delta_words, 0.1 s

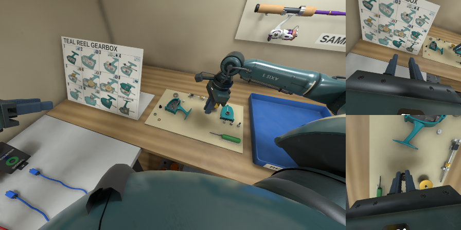R 148 406 390, -19 98 -2, -5 1 100, 11. L -340 233 242, 22 57 79, 96 0 -26, 30. Base. Head -20 49. Camera 475, 0 75 66, 100 0 0

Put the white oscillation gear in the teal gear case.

R left 50 up 1 away 34 tipaway 1 cw 19 close 3 L right 0 B500500500
